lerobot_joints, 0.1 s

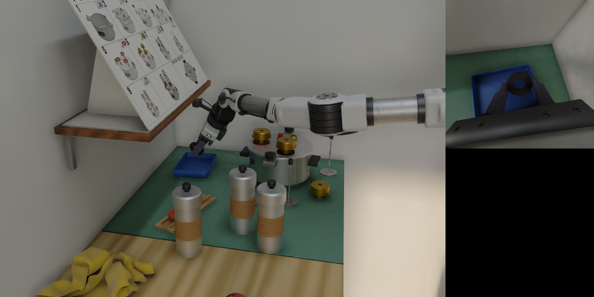R joints -11 81 91 48 113 50 -54, 1032 -182 66, 58 -14 -80, 10 -97 24, 50. Torso joints 665. Base. Camera 466 1092 633, 33 -86 -38, -94 -35 -1
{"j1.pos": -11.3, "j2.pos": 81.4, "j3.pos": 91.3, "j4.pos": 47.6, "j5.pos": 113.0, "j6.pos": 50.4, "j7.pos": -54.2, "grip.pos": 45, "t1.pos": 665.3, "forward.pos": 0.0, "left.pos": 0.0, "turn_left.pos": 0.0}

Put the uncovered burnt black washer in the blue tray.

{"j1.pos": -10.7, "j2.pos": 79.6, "j3.pos": 91.8, "j4.pos": 46.0, "j5.pos": 113.7, "j6.pos": 48.4, "j7.pos": -53.9, "grip.pos": 36, "t1.pos": 665.3, "forward.pos": 0.0, "left.pos": 0.0, "turn_left.pos": 0.0}
